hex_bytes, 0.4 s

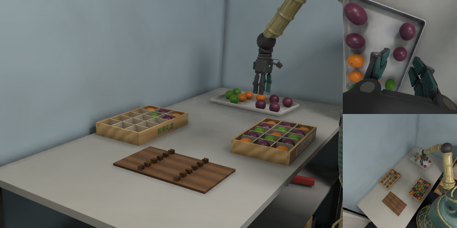R 446 437 1998, 0 100 0, -62 0 -78, 60. Base. Camera 1321, 1 28 96, 100 -3 0

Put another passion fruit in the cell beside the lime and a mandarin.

8027FC84180080080077D800800800
